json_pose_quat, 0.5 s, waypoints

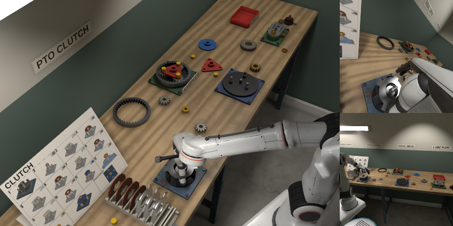R 473 227 92, 2 0 -100, 83 -55 1, 136, tips 21 -13 176, 34 147 178, 9 147 178, -14 57 94, -31 56 85. Base. Camera -159 778 1275, 53 -42 -73, -62 -78 0
{"arm": {"position": [0.473, 0.227, 0.092], "rotation": [0.004, 0.881, 0.473, 0.007], "gripper": 0.136, "thumb": [0.021, -0.013, 0.176], "index": [0.034, 0.147, 0.178], "middle": [0.009, 0.147, 0.178], "ring": [-0.014, 0.057, 0.094], "little": [-0.031, 0.056, 0.085]}, "base": [0.000, 0.000, 0.000]}

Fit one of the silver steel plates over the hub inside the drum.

{"arm": {"position": [0.473, 0.227, 0.068], "rotation": [0.005, 0.883, 0.470, 0.005], "thumb": [0.021, -0.012, 0.176], "index": [0.034, 0.146, 0.178], "ring": [-0.014, 0.057, 0.093], "little": [-0.030, 0.056, 0.085]}}
